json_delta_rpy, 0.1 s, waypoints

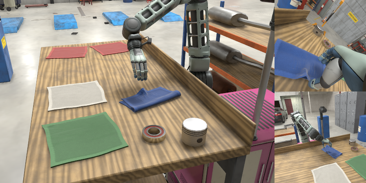R 636 103 975, -1 11 -99, 5 99 11, 53, tips 12 7 105, 18 72 105, 3 72 105, -11 73 102, -23 75 92. Camera 945 1111 1410, -25 -87 -44, -96 28 -1

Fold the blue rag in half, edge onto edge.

{"arm": {"position": {"x": -0.4, "y": 0.2, "z": -5.1}, "rotation": {"roll": -1.7, "pitch": 0.4, "yaw": -16.9}, "grip": 0.67, "thumb": {"thumb_x": 0.1, "thumb_y": -0.2, "thumb_z": -0.1}, "index": {"index_x": 0.0, "index_y": 0.4, "index_z": -0.1}, "middle": {"middle_x": 0.1, "middle_y": 0.8, "middle_z": -0.1}, "ring": {"ring_x": 0.0, "ring_y": 0.3, "ring_z": 0.0}, "little": {"little_x": 0.1, "little_y": 0.0, "little_z": 0.0}}}
